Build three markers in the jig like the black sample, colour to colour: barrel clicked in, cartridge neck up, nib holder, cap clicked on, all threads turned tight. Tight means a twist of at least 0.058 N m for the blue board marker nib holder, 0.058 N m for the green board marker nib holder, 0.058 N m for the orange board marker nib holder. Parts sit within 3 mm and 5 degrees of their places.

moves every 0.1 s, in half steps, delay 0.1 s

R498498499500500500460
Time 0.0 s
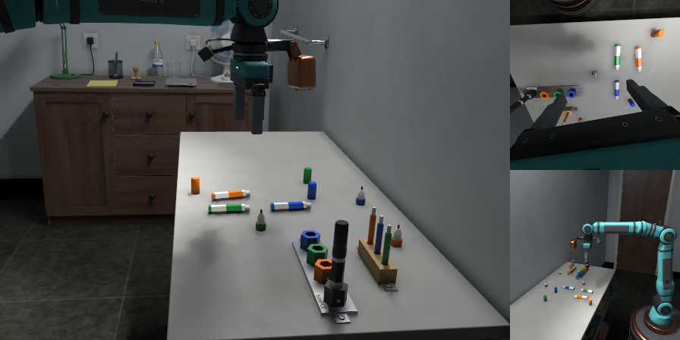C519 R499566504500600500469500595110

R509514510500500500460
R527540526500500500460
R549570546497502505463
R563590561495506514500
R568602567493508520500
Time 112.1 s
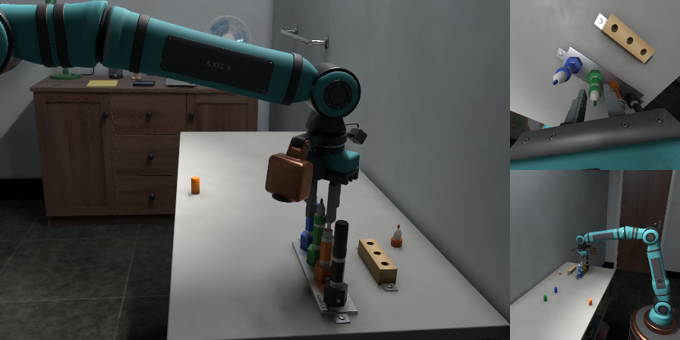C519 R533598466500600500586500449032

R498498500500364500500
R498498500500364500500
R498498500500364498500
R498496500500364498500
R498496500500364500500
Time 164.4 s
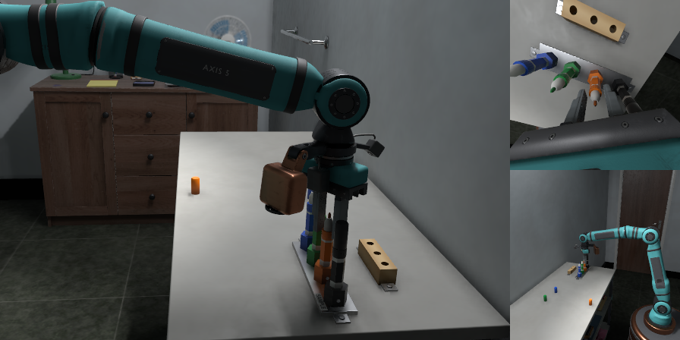C519 R535599451501600500574500432032

R498496500498364500500
R496496501498364499500
R496496501500364498500
R496498501500380498500
R498498500500422500500
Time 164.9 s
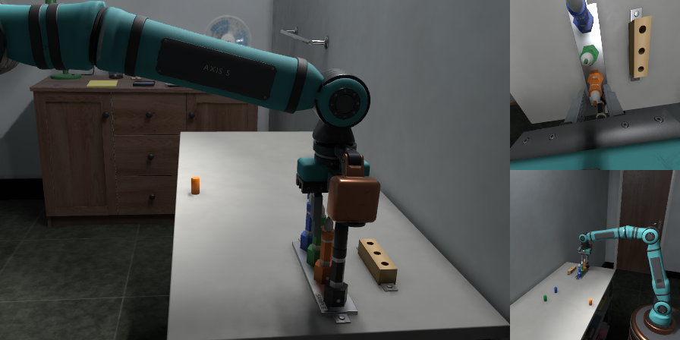C519 R535599451500600500596500527032

hold
hold
hold
hold
R498496500500500498484
hold
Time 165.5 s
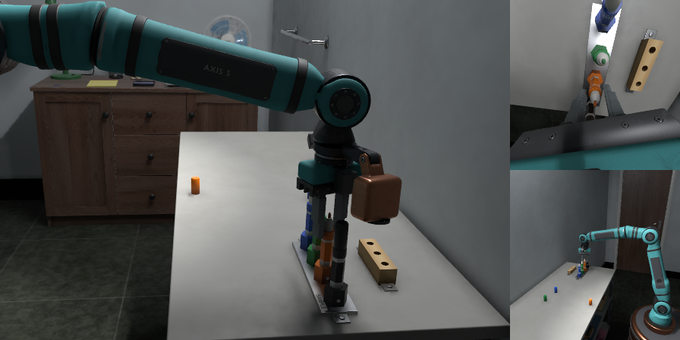C519 R535599451500600500587500549032

hold
hold
R498498500500518500500
R498498500500558500500
R498498500500600500500
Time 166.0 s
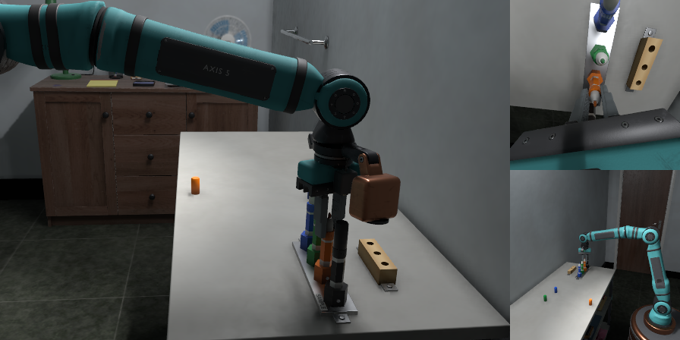C519 R535599451501600500589500545022

R498498500500626500500
R498498500500636500500
R498498500502638500500
R498498500502638500500
R498498500502636500500
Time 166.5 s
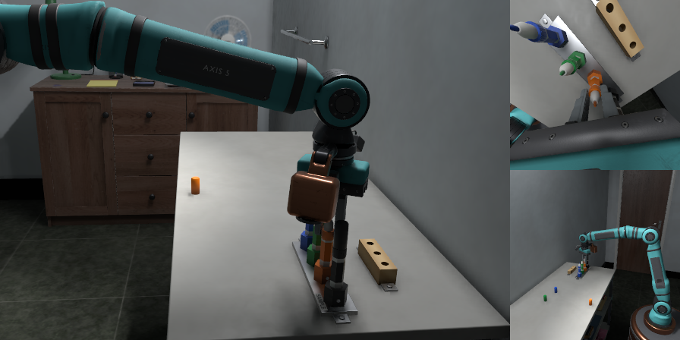C519 R535599451501600500590499456022

R496498501500638502500
R496496501500614502500
R498496500500570502500
R498496500500530500500
hold
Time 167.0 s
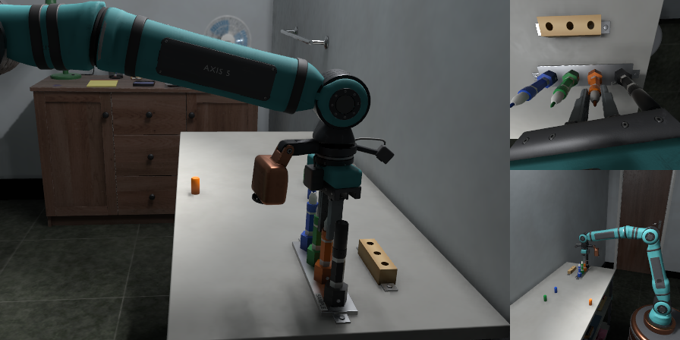C519 R535599451500600500531500405022

hold
hold
R498496500500500500511
hold
hold
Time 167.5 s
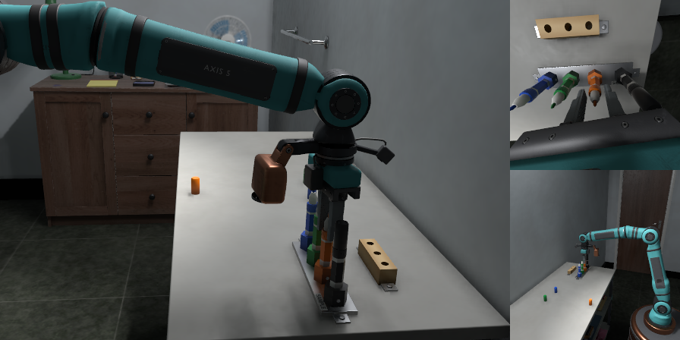C519 R535599451500600500529500404033

hold
R496498501
hold
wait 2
R499458502
R497422511500496498512
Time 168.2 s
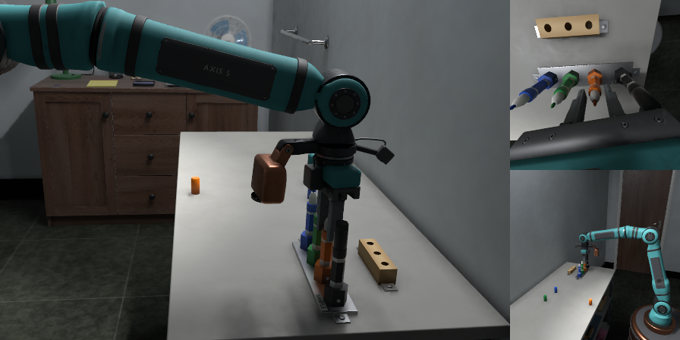C519 R535599451500600500529500404033

R493406547500480492500
R487422588499460486500
R487456621496428476500
R486482633492404469500
R488504633487386464500
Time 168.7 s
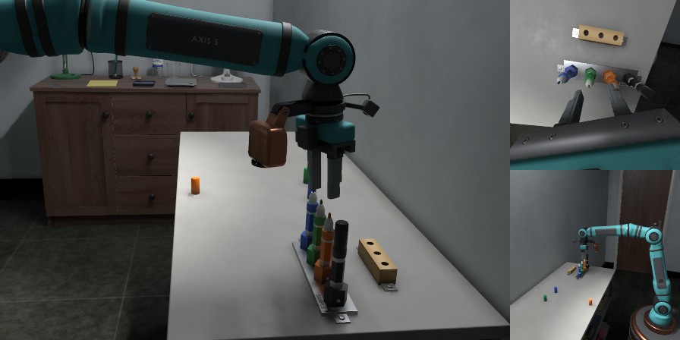C519 R533584466509600500555495416045

R489516629480380460500
R490522624473380459500
R489526622466382457500
R491528622460384456500
R493532621454386456500
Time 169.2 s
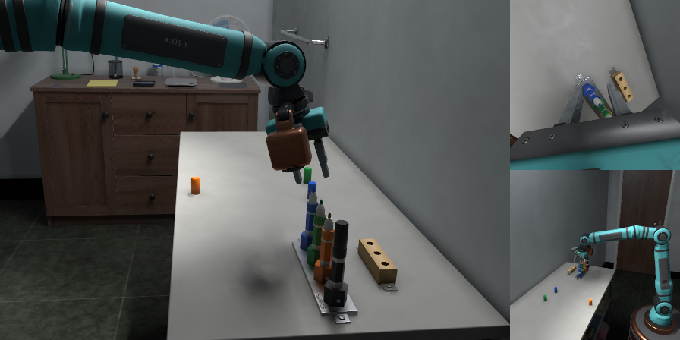C519 R532588493537593503593464490045

R493532619446390456500
R493536619441392455500
R493536619434396453500
R495540619430400452500
R496542623424406451500
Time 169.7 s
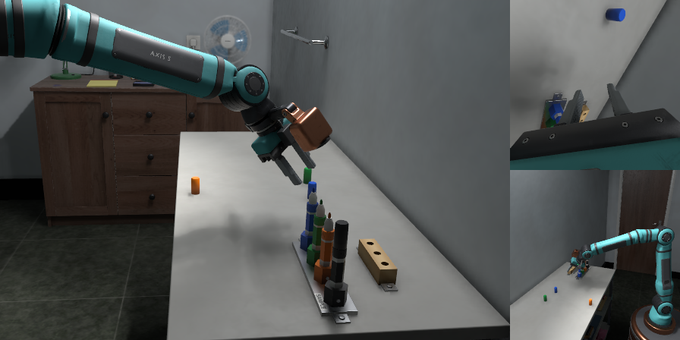C519 R531596519562578506551454573045

R496546625422412454500
R499550626432428459500
R504554621444444467500
R513554600466466478500
R518546570481482488500
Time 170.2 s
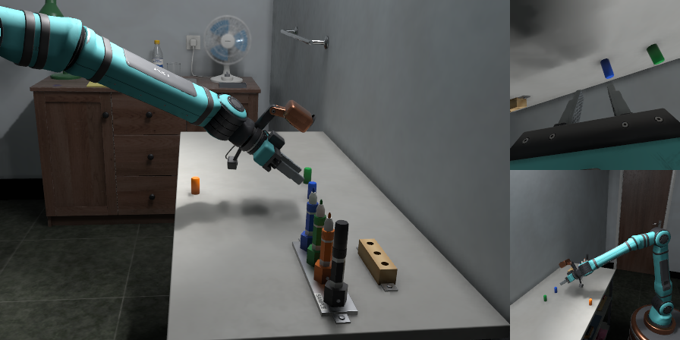C519 R531606545579560510492495600045

R516528537495492495500
hold
hold
hold
hold
hold
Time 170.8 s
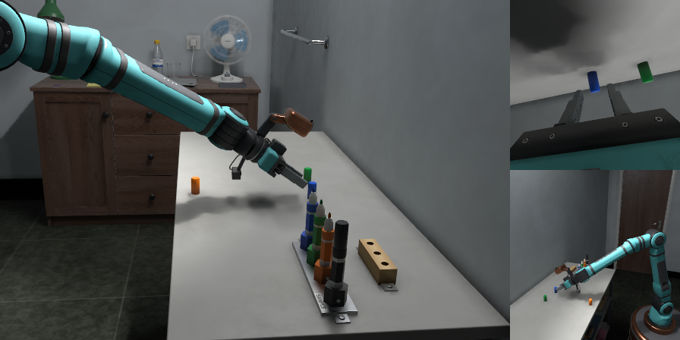C519 R533611552581558512486500599045

R501498496
hold
hold
hold
R516510500
R531522500
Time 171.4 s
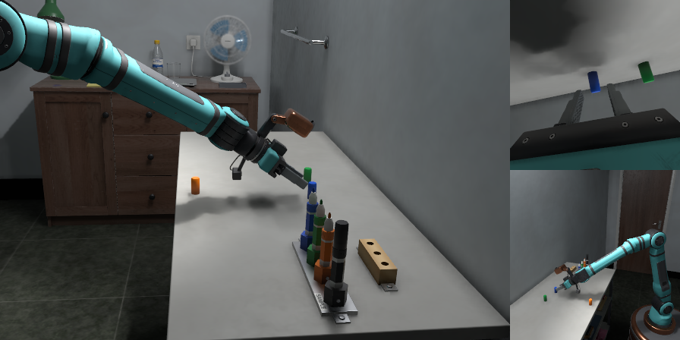C519 R533612552581558512486500599045

R540530502
R537526501
R527518501
R520512499500500500500
R510504500
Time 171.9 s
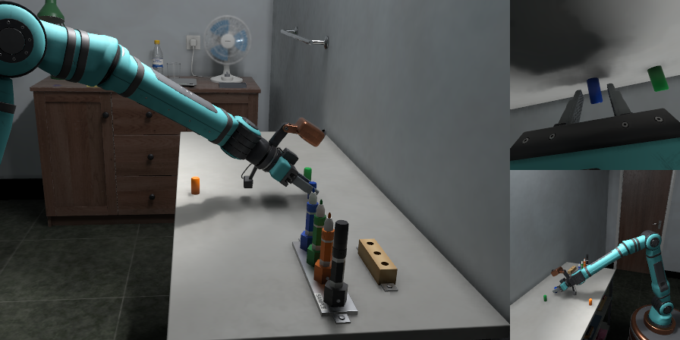C519 R541617553580558511486500599045

hold
hold
R500498498500500500460
R500498498500500500460
R500498498500500500461
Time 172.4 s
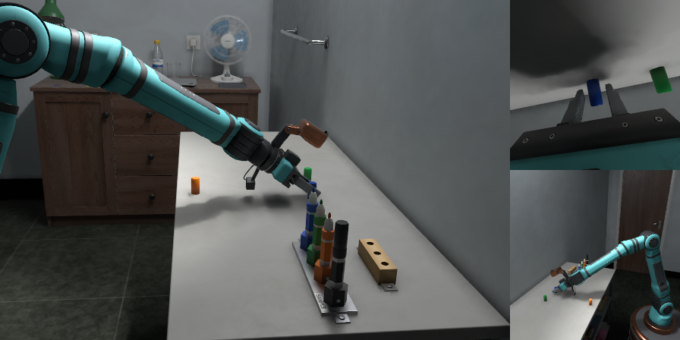C519 R542618553580558511486500599028

hold
R498496499
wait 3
R496478474
R493458448
R487436408
R484424378
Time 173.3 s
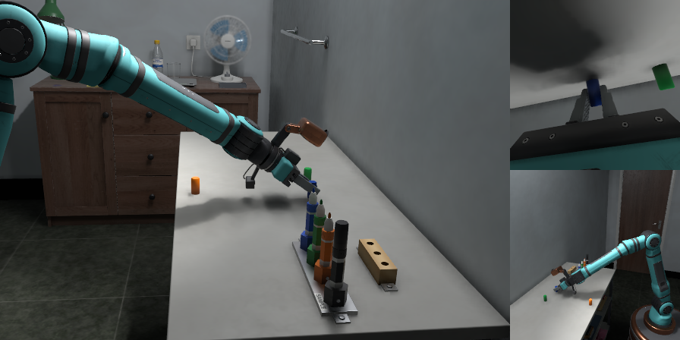C519 R541616550580558511486500599020

R481418360500506500500
R482414354500510500500
R480414355500516500500
R479414353500520500500
R479414353500524500500
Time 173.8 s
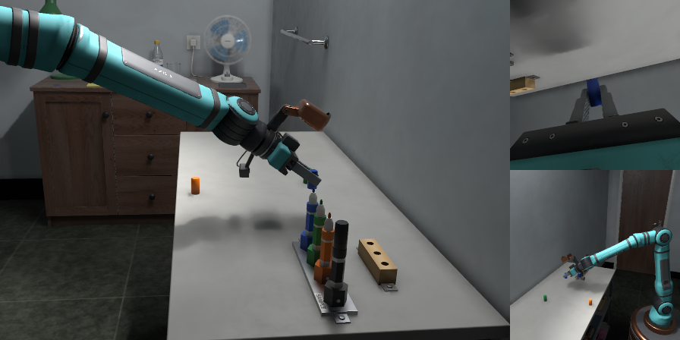C519 R538599522581558508490500600020

R481418350498524500500
R482426354498522500500
R484438364498516499500
R489464391500510498500
R495492421
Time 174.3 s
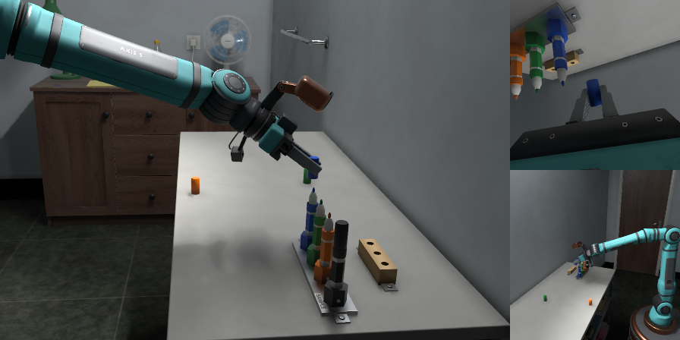C519 R534582488581558495506500600020

R497504455
hold
hold
R498498499
hold
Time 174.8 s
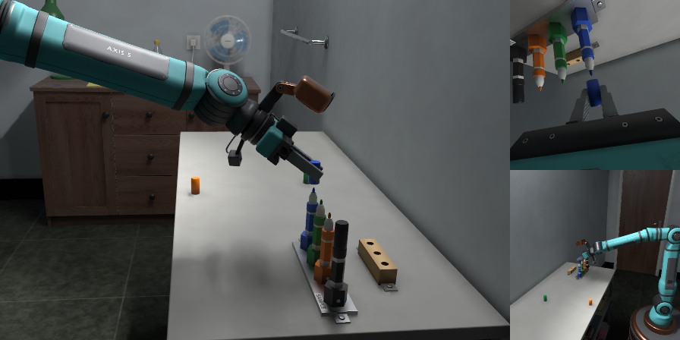C519 R534582480581558494508500600020

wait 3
R498498500
hold
hold
R498504500
R498512500
R498526500
R498534500
R498536500500500502500
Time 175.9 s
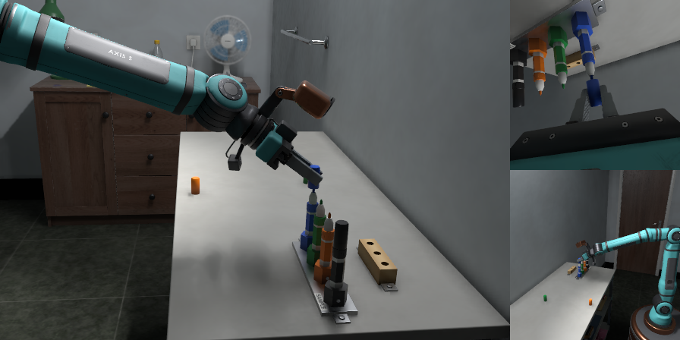C519 R534585480581558494508500600020

R498536500
R500532500
R500528500
R502522500500500502500
R502518500
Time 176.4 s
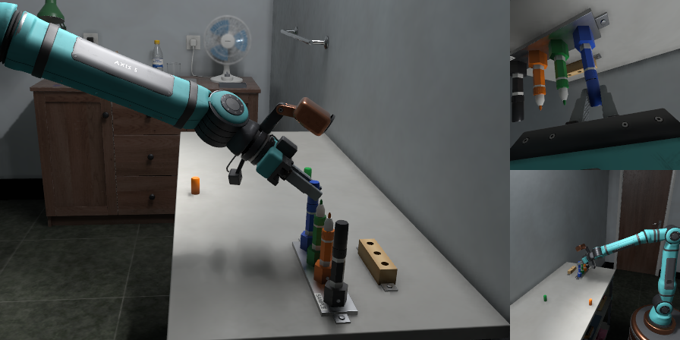C519 R534592481581558494508500600020

R504520499499500504500
hold
R500512500
R498504500500500500500
R496498501
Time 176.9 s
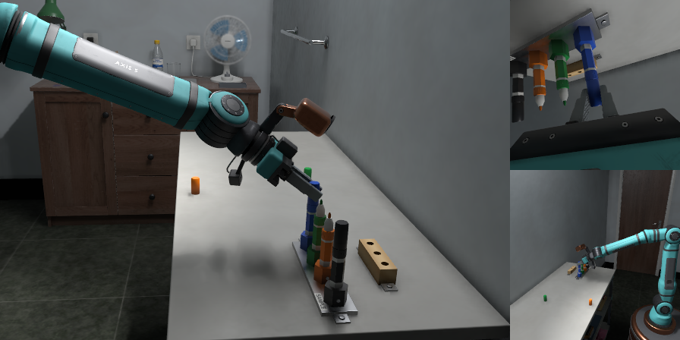C519 R534592481581559494508500600020

R494494500
hold
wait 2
R496494501500500500513
hold
hold
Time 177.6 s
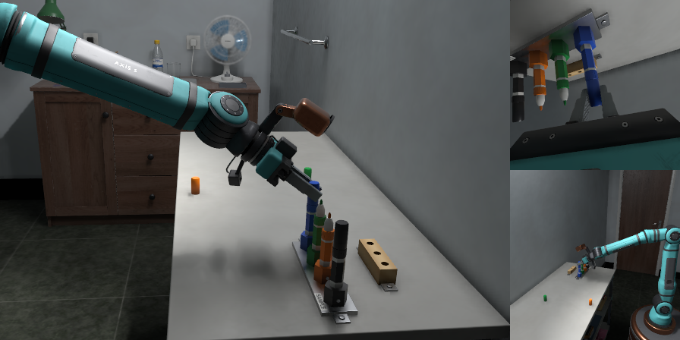C519 R534592480581558494508500600020

hold
hold
hold
R468478506
R441462519500500500512
R432466558
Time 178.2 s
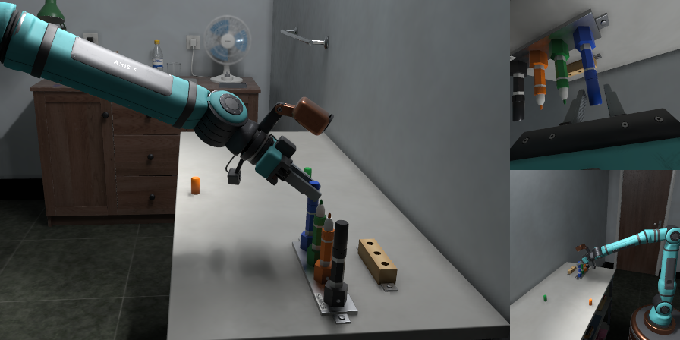C519 R533591481581558494508500600033

R449490600500498500500
R474516636500494500500
R490526655500490498500
R497530660501486498500
R502530662501482498500
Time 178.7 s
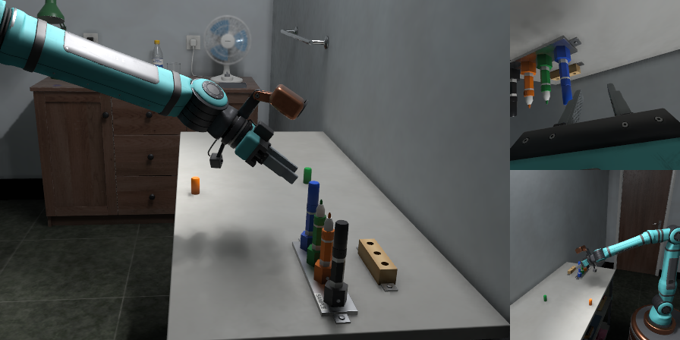C519 R523590502581558496505500600045

R507532661501480498500
R510536662501478498500
R512538662501478498500
R514538662502478500500
R517540659502478500500
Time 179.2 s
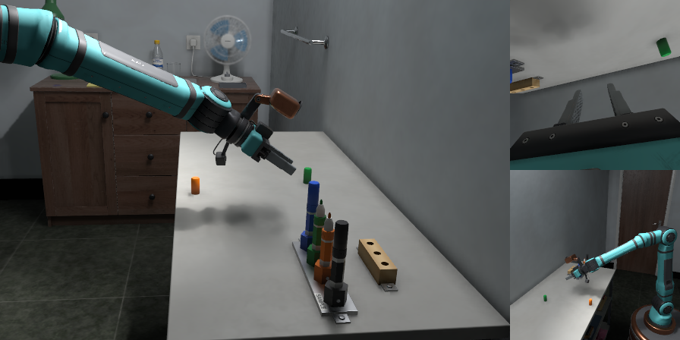C519 R525597537582557507492500600045

R521542656502478500500
R523544647500482500500
R523542634500486500500
R527540607
R525534576502494500500
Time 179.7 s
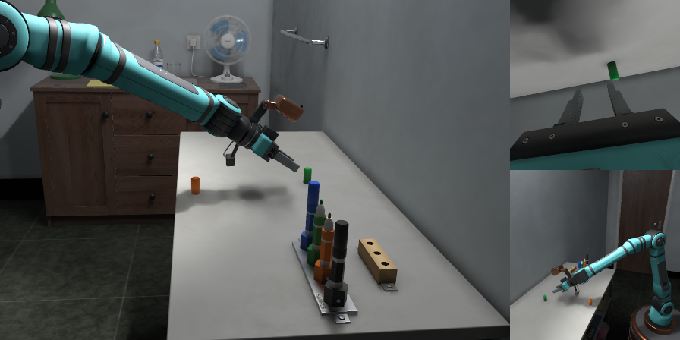C519 R529607570580557517478501598045

R518522541
hold
hold
hold
hold
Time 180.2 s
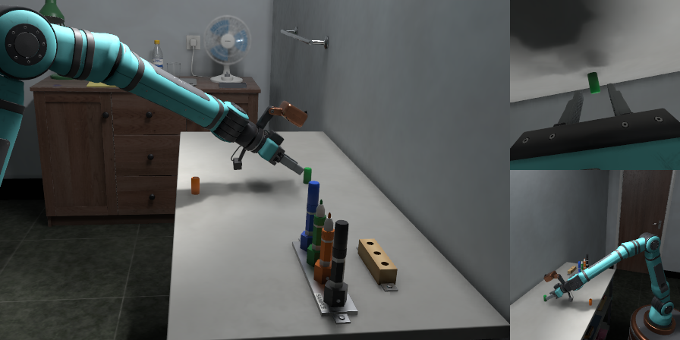C519 R532612580580557520476500597045

hold
hold
R501496496
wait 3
R515508502
R532520504
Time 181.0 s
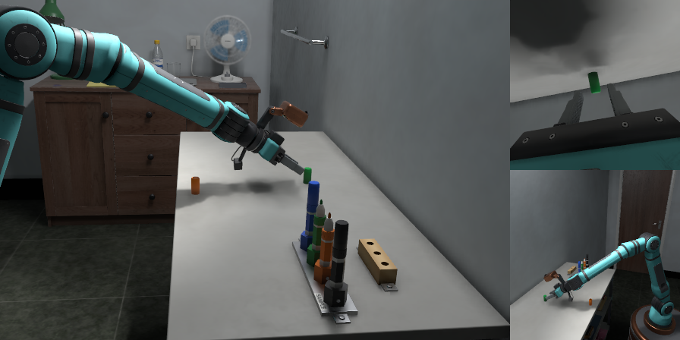C519 R533612580580557520476500597045

R541528508
R539526507
R528518503
R521510501
hold
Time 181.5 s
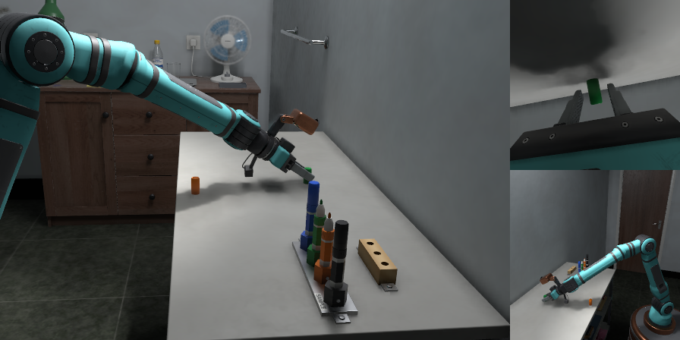C519 R540618581580557520476500597045

hold
R500498500
R500498498500500500460
R500498498500500500460
R500496498500500500460
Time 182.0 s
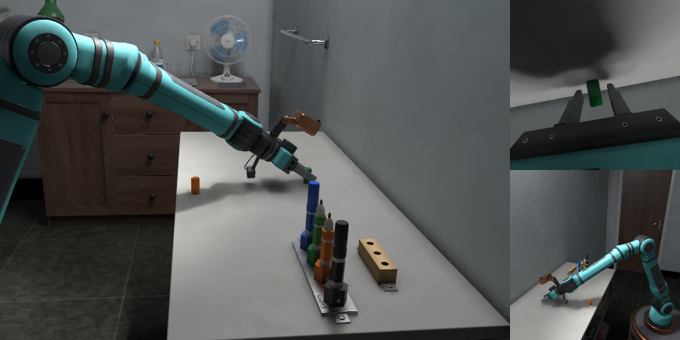C519 R541618582580557520476500597033

R498496499502500500478
hold
hold
hold
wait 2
R497482472
